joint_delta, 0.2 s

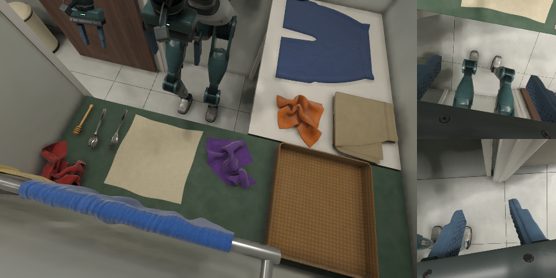R joints 94 93 -113 139 58 -62 40, 341 -330 920, 38 3 -93, 22 -97 6, 56. L joints 111 26 -92 88 109 -97 63, 472 93 1127, 0 0 -100, 0 -100 0, 110. Torso joints 413. Base. Camera 830 276 1530, -35 -6 -93, -29 96 5

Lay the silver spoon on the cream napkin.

R487397506488474489602490
